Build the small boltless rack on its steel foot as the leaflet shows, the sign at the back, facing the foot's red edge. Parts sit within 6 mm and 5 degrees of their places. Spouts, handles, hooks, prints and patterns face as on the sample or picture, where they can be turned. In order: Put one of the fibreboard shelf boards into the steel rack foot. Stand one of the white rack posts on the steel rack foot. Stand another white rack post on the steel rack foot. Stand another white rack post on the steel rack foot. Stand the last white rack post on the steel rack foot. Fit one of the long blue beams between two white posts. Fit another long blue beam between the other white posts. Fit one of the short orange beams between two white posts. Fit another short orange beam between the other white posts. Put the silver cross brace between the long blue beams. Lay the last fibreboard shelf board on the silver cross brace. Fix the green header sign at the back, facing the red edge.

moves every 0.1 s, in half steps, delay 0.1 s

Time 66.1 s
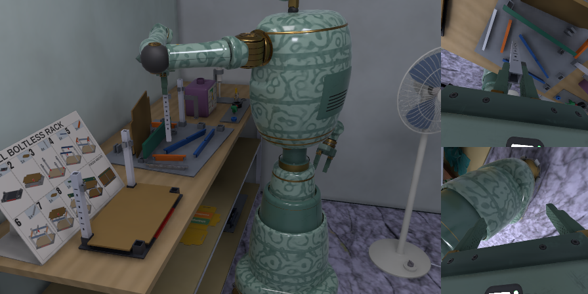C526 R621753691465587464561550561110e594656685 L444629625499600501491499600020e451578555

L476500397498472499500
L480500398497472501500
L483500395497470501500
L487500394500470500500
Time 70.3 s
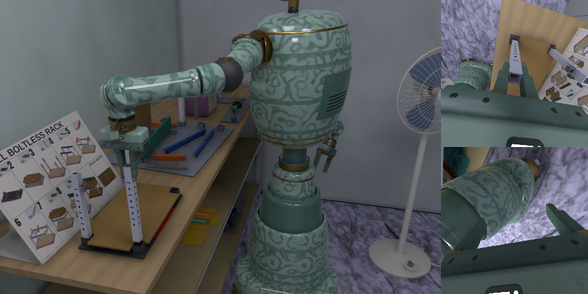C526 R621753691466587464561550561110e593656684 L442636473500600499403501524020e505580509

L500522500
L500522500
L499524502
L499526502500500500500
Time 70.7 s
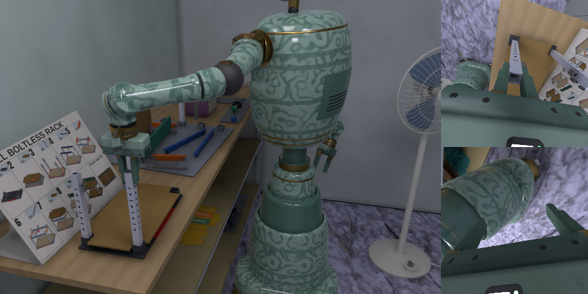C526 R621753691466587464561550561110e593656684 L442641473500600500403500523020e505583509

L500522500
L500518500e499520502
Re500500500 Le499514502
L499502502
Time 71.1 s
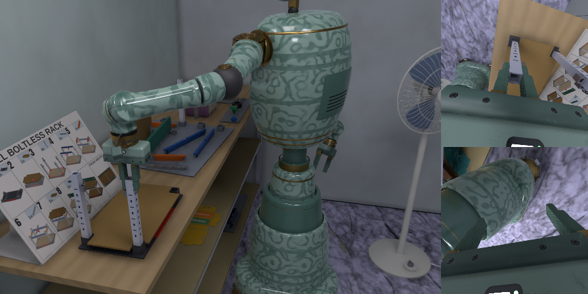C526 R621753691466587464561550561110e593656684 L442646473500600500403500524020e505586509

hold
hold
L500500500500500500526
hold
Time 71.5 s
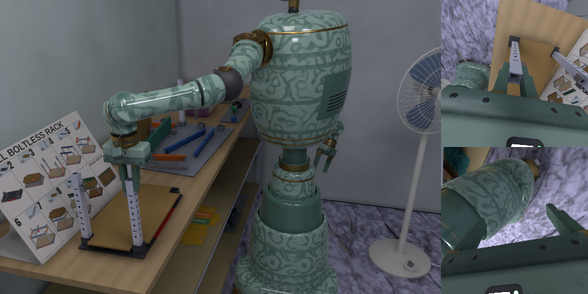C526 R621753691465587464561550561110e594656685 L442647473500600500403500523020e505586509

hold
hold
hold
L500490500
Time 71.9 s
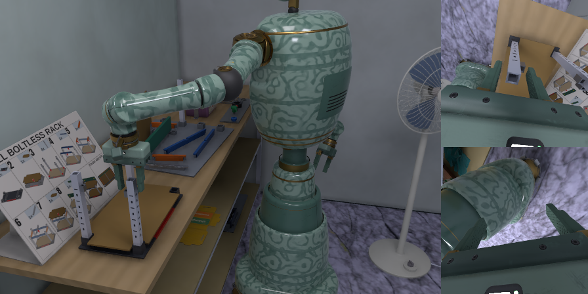C526 R621753691466587464561550561110e593656684 L442647473500600500403500524046e505586509

L500478500
L499458502
L501446511
L502454545
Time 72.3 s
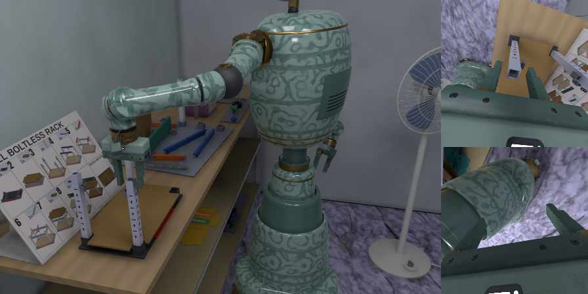C526 R621753691466587464561550561110e593656684 L441642474500600500403500524046e505584509

L501474578
L502492602e536510493
L502504613
L501510616
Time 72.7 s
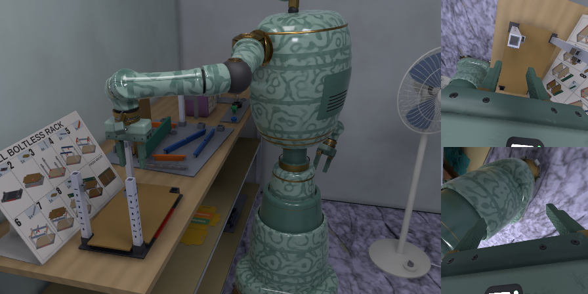C526 R621753691466587464561550561110e593656684 L442636488500600499403500524046e511581507

L503514615
L503514615
L501514616e493526502
L501516616e482526504
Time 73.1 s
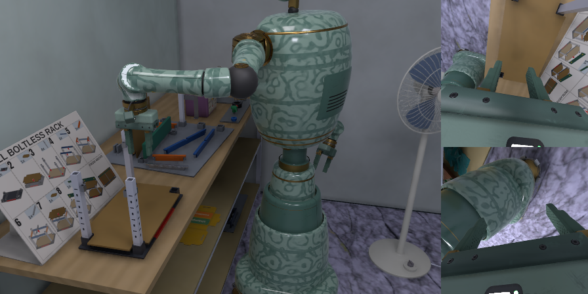C526 R621753691466587464561550561110e593656684 L442638512499600499403500523046e514584507

L501516616e473524506
L501516614e463522509
L501514616503500499500e456522512
L501514616505502497500
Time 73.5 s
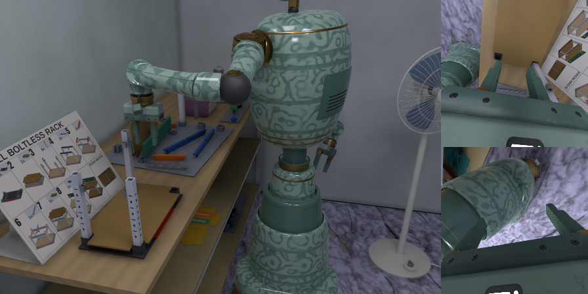C526 R621753691466587464561550561110e593656684 L442641536499600499403499523046e509589508

L501512616507502498500
L503512615509502497500
L503510617511502498500e435520529
L502508619511502498500
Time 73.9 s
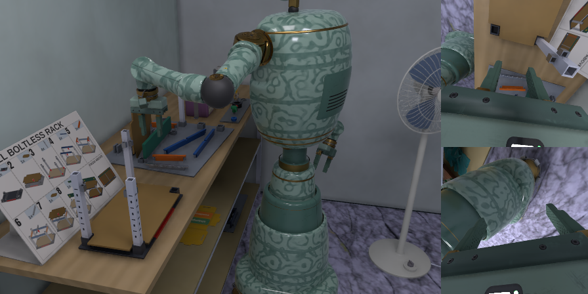C526 R621753691466587464561550561110e594655685 L442644560501600503403500524046e497592512

L502506619511502498500
L504502620511504498500
L505500618511504498500
L505498618511502498500
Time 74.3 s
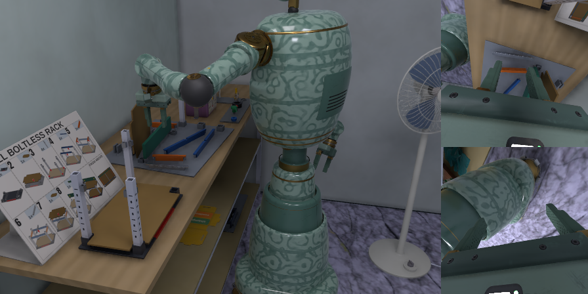C526 R621753691466587464561550561110e593656684 L443645585502599510404500526046e482593520

L505496618511502498500
L505494618511502498500
L507492618511502498500
Re500500500 L507490618512502496500e435456586
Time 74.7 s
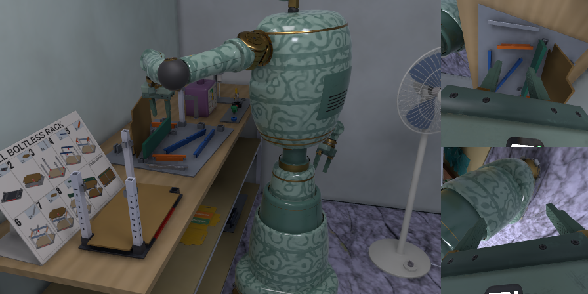C526 R621753691466587464561550561110e594656685 L444645610504599516404500528046e465583533

L507488618512502496500
L508488619511502498500
L506486620511502498500
L507486618511504498500
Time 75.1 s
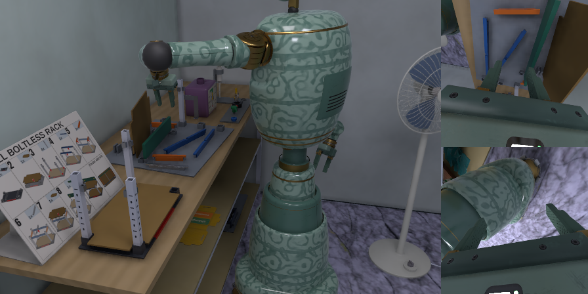C526 R621753691466587464561550561110e594656685 L445643634507597523404500530046e453575551

L507486618513502498500
L507486618513502498500
L506486620511502498500e485494601
L506484620511502498500e492494599
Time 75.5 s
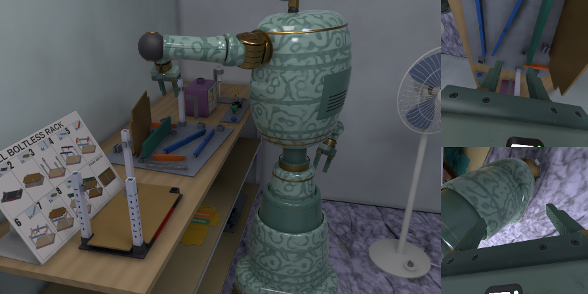C526 R621753691466587464561550561110e594656685 L447640659509595530405500532046e447572572

L507484618511502498500e498498599
L507486616511502498500
L507488618509502499500
L507490616
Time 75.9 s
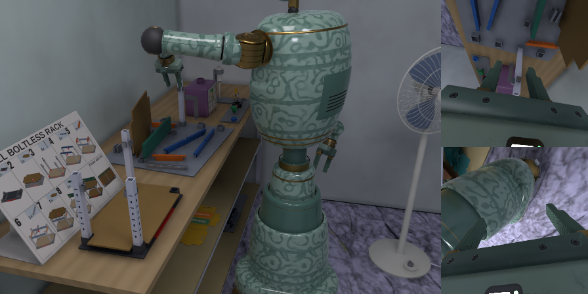C526 R621753691466587464561550561110e593656684 L448637683512593536406500533046e446572593

L507494610504500501500
L507506593
L505520571504500501500
L505534548
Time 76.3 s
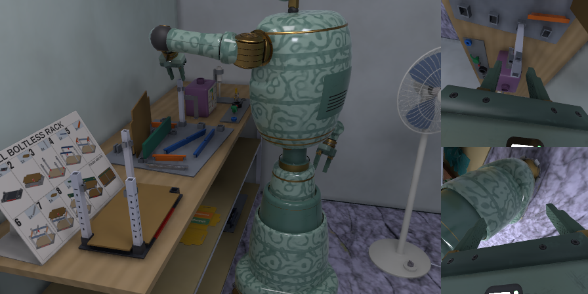C526 R621753691466587464561550561110e593656685 L450636703513592537406499534046e451574614

L504540531
L502534518
L503520509
L501508504
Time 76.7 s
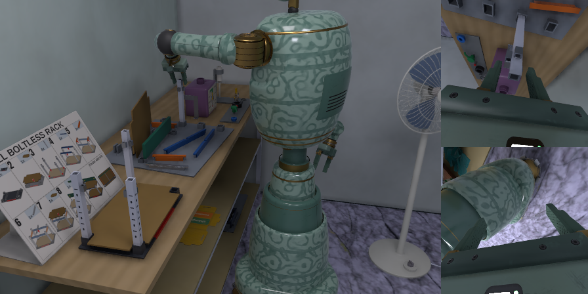C526 R621753691466587464561550561110e593656684 L451644713513592538406499534046e454580622

hold
hold
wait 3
L501498496
hold
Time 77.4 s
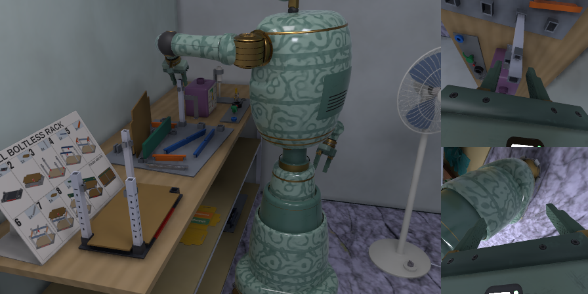C526 R621753691466587464561550561110e593656684 L451645714512591539406498534046e454580622

hold
hold
L500500500500500500460
L500500500500500500460
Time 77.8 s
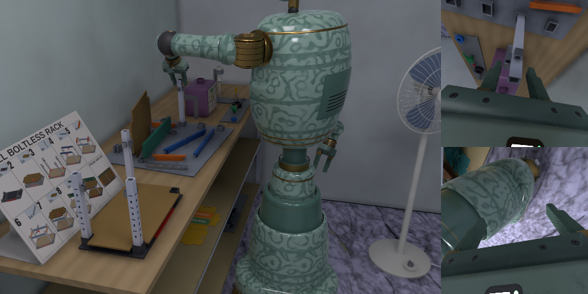C526 R621753691466587464561550561110e593656684 L451645713512591539406498534046e454580622

L500500500500500500460
hold
L503498499
L503490499
L500478500
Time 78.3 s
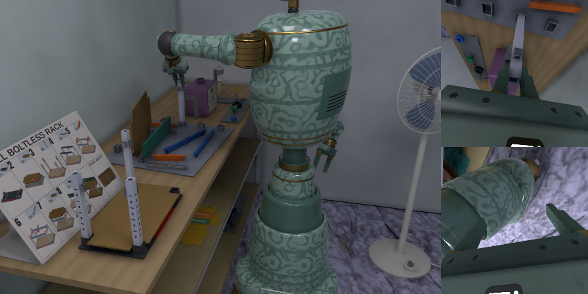C526 R621753691466587464561550561110e593656684 L451645713513591539406499534019e454580622

L500460500
L500444494
L501438471500502500500
L502444444500506500500
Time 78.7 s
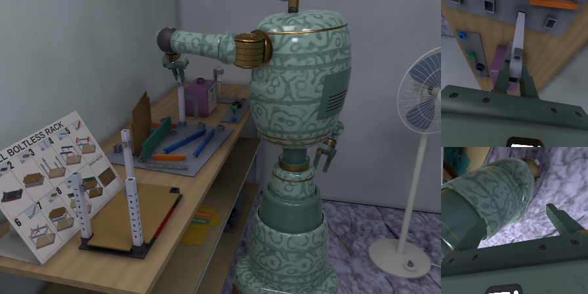C526 R621753691466587464561550561110e593656684 L451638713512591539406498534019e454576621

L503460415500512500500
L505474396500518500500
L507482391500524500500
L507486393498530499500
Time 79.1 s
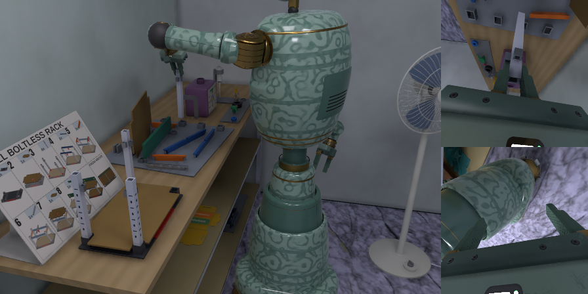C526 R621753691465587464561550561110e594656685 L452629697515591538409498541019e448570604

L506490394498532499500
L506492394499532497500
L507492393499532497500e505494411
L507492393498534499500
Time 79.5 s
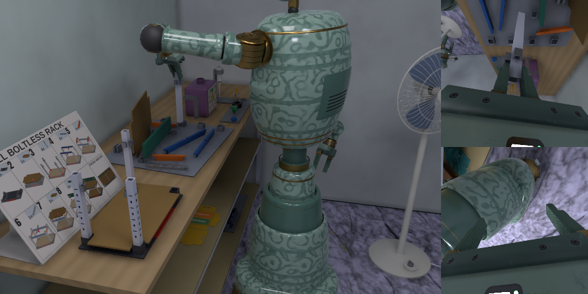C526 R621753691465587464561550561110e594656685 L453627675523591534419498559019e446569585

L508492395500534500500
L506494394500532500500
L504496394498532499500
L505496392498532499500
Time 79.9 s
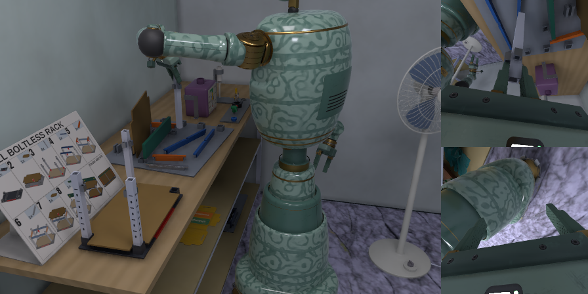C526 R621753691465587464561550561110e594656685 L455625653530591527435498576019e448569566

L507498393498534499500
L507500393500534500500
L506502394500532500500
L506502394498532499500
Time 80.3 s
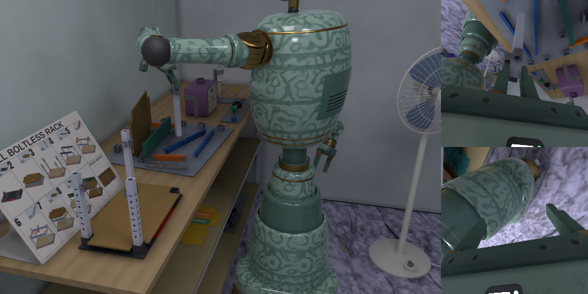C526 R621753691465587464561550561110e594656685 L456625630535592519455498589019e454573549

L507504393498532499500
L506506394498532499500
L505508392498534499500
L504510394498534499500
